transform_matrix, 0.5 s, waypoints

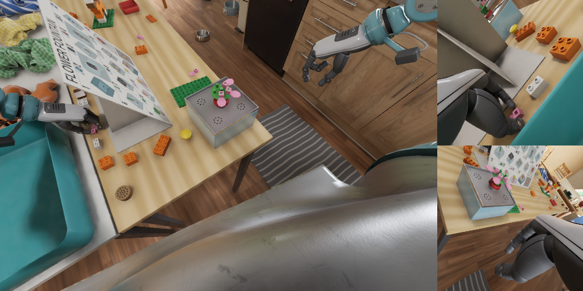R 380 -420 155, -2 -6 -100, 77 64 -5, 12, tips 15 28 125, 15 66 126, 7 43 74. L 591 224 17, 8 -5 -99, 3 100 -5, 11, tips 15 -28 124, 15 -66 125, 7 -43 74. Base. Camera 147 -26 490, 42 -19 -89, -41 -91 0
right matrix: -0.642 0.767 -0.015 0.380 0.766 0.640 -0.064 -0.420 -0.040 -0.053 -0.998 0.155; gripper: 0.012; thumb: 0.015 0.028 0.125; index: 0.015 0.066 0.126; middle: 0.007 0.043 0.074
left matrix: -0.996 0.032 0.085 0.591 0.027 0.998 -0.054 0.224 -0.086 -0.051 -0.995 0.017; gripper: 0.011; thumb: 0.015 -0.028 0.124; index: 0.015 -0.066 0.125; middle: 0.007 -0.043 0.074
base: 0.000 0.000 0.000

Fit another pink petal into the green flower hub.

right thumb: 0.015 0.027 0.125
left matrix: -0.996 0.032 0.085 0.591 0.028 0.998 -0.053 0.224 -0.087 -0.051 -0.995 0.016; gripper: 0.003; thumb: 0.015 -0.035 0.124; index: 0.015 -0.060 0.125
